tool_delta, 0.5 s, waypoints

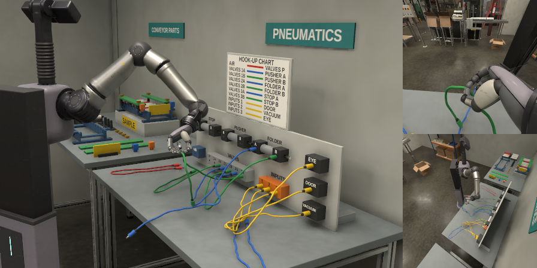R -65 414 1472, 21 71 -68, -97 10 -20, 0, tips 14 30 91, 16 43 93, 6 38 53, -8 37 47. Base. Camera 1488, 0 23 97, 100 -1 0

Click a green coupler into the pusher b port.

R459528544495487499500t504524482i506478478m500500500r500500499 B500500500
